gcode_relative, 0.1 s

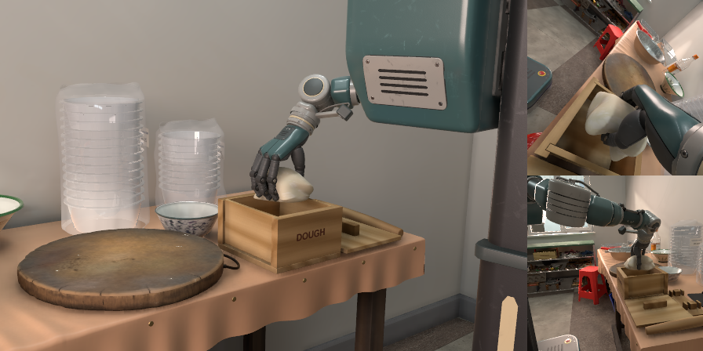R 501 -233 136, -1 0 -100, 14 99 0, 47, tips 17 10 124, 21 70 125, 4 74 126, -13 86 122, -29 84 109. Base. Camera -353 757 446, 66 -72 -21, -73 -68 2

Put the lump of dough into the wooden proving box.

G91 G1 X-0.1 Y-0.7 Z-16.7 A0.0 B0.0 C0.0 S40.5
M100 (thumb) -0.1 -1.5 0.1
M100 (index) 0.0 3.5 0.1
M100 (middle) 0.0 2.3 0.0
M100 (ring) 0.0 -3.0 0.0
